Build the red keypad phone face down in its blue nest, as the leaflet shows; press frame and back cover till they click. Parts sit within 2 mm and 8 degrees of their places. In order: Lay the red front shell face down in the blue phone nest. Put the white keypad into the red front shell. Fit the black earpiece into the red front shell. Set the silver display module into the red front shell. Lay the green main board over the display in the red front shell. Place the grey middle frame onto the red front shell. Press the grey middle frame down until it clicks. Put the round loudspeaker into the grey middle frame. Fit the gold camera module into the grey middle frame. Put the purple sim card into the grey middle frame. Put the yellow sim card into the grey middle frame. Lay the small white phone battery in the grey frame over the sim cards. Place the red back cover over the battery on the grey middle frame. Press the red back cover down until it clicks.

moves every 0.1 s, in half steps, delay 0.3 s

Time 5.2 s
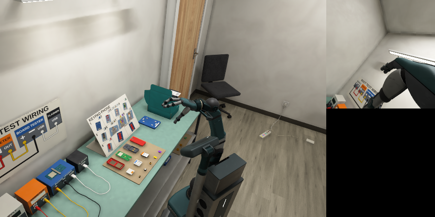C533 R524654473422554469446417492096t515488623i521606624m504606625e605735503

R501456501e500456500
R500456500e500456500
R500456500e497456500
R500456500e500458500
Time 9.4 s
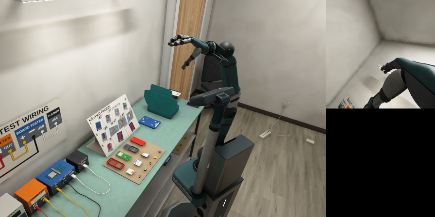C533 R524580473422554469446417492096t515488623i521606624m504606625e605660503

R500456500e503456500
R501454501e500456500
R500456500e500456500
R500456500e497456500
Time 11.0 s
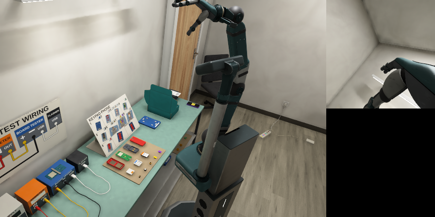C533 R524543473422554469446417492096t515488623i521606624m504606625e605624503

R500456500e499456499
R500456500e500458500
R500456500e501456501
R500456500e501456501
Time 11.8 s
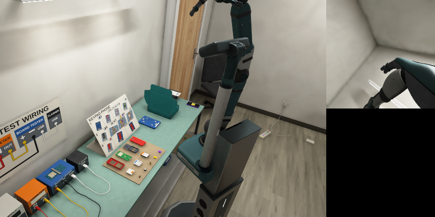C533 R524525473422554469446417492096t515488623i521606624m504606625e605606503

R501470501e521464507
R501476501e514472503
R500486500e504484501
R500492500e497494500
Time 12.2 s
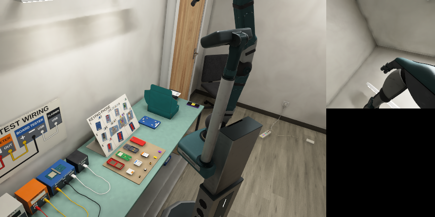C533 R524517473422554469445417492096t515488623i521606624m504606625e606597503

hold
R500498500
hold
hold
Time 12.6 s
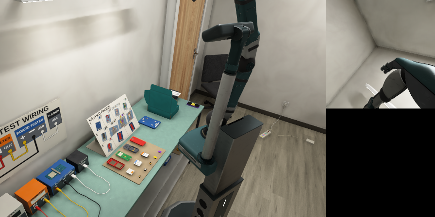C533 R524513473422554469446417492096t515488623i521606624m504606625e608593504

R492506497501500499500
R490508496
hold
R500500500
hold
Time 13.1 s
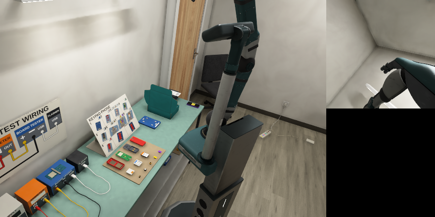C533 R523514473422555470445417491096t515488623i521606624m504606625e608593504

hold
R497502503
R497502503499502499500
hold
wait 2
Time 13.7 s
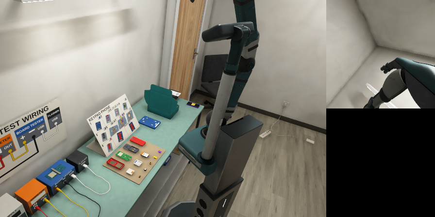C533 R523514473422555470445417491096t515488623i521606624m504606625e608593504

R489504494501500499500
R472510488501498499500
R447520477
R428528467501496499500
R414534461501496499500
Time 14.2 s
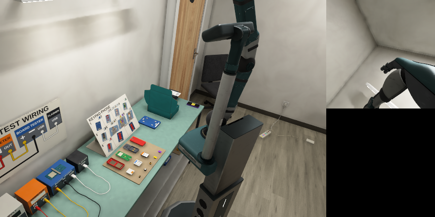C533 R522515473422555470444417492096t515488623i521606624m504606625e608593504

R409538458501496499500
R404542456501496499500
R409544455501496499500
R413550454503496497500
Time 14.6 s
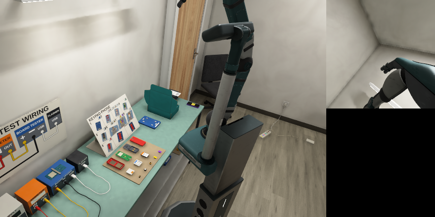C533 R508520466424557469444418489096t515488623i521606624m504606625e604592503

R416554454501496499500
R419558454501496499500
R420560452501496499500
R423562452501496499500
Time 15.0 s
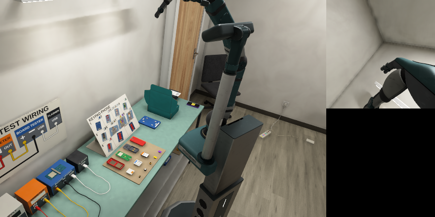C533 R489530457426559468442419486096t515488623i521606624m504606625e596591500

R423566452500496497500
R428572452501496496500
R434576453503496497500
R437578453501496499500
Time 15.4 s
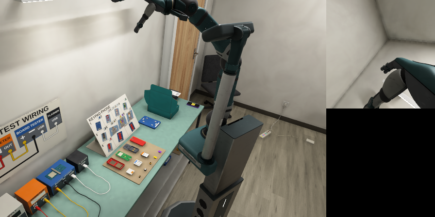C533 R472542447427560466442420484096t515488623i521606624m504606625e588591498

R440578453501496499500
R443582453501496499500
R445584453501496499500
R450588454501496499500
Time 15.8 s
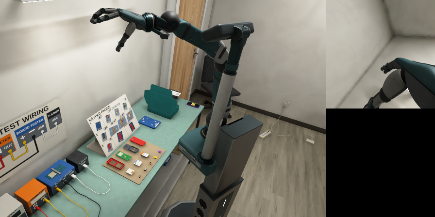C533 R458558437430562465440422481096t515488623i521606624m504606625e581592494

R455590454503496497500
R460592456503496497500
R462594456501496499500
R464598457501496499500
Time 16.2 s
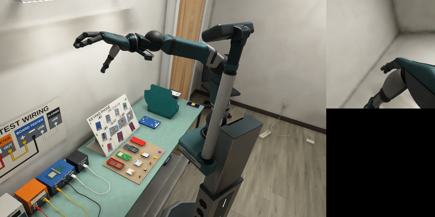C533 R446576427432564464440423479096t515488623i521606624m504606625e574594490

R468598459503496497500
R475598460503496497500
R481602460501496499500
R483604463501496499500
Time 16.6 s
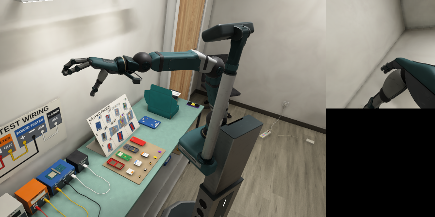C533 R438596418434565463439424475096t515488623i521606624m504606625e567596486

R485604464503496497500
R489604463503496497500
R493606465503496497500
R500608469503496497500
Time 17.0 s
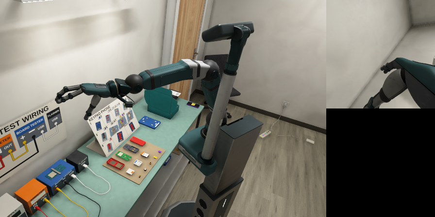C533 R433617410436567463439426472096t515488623i521606624m504606625e560599482

R505606473501496499500
R507608473501496499500
R510608473503496497500
R516608476503496497500
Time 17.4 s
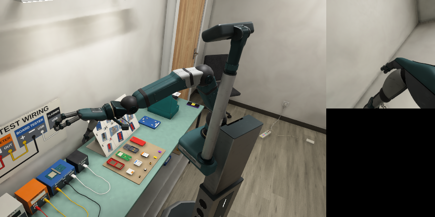C533 R431640403438569462438428469096t515488623i521606624m504606625e554603477

R520606480503496497500
R524606482503496497500
R527606485503496497500
R531606486503496497500
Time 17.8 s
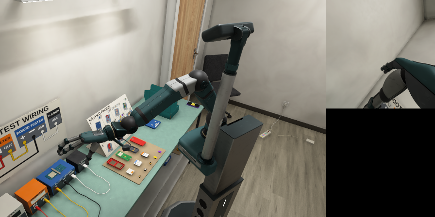C533 R433663398440570461438429466096t515488623i521606624m504606625e548608472

R534606489503496497500
R540604492503496497500
R545604495503496497500
R550600499503496497500
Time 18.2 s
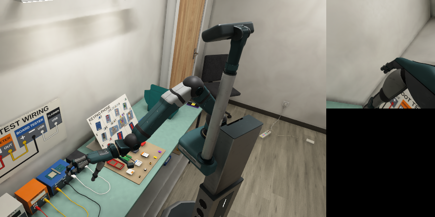C533 R439685394443572461438431462096t515488623i521606624m504606625e544614467

R549600502503496497500
R554598503503496497500
R556596506503494497500
R561592511
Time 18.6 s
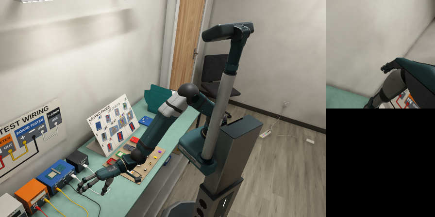C533 R448707394446574461438433459096t515488623i521606624m504606625e539620462

R565590515503496497500
R568586518503494497500
R572584519504494499500
R573580524504494499500
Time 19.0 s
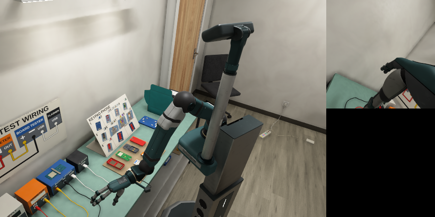C533 R459727395448576460439434456096t515488623i521606624m504606625e536628457

R575576528503494497500
R573568529503496497500
R569560528503496497500
R555548522503496497500
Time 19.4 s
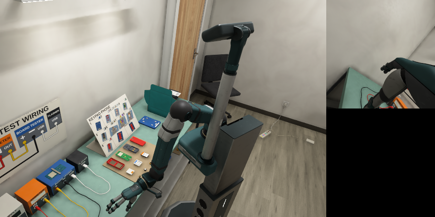C533 R474745400450577460440436452096t515488623i521606624m504606625e533637451

R538534516
R523518509
R513510504500498500500
hold
